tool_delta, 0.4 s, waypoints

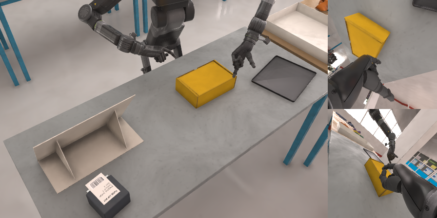R 8 996 1264, 50 87 -2, 87 -50 -3, 0, tips 32 78 95, 28 110 121, 5 40 64, -10 38 59, -22 38 54. L 387 938 1130, -6 32 -95, 60 -75 -28, 72, tips 16 13 123, 15 -106 124, 6 -44 74, -10 -40 67, -21 -39 60. Base. Camera 1117, 1 73 68, 100 -1 0

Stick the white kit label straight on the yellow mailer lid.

R503502500500500500500t500500500i500500500m500500500r500500500l500500500 L501501497500500500501t500500500i500500500m500500500r500500500l500500500 B507489496
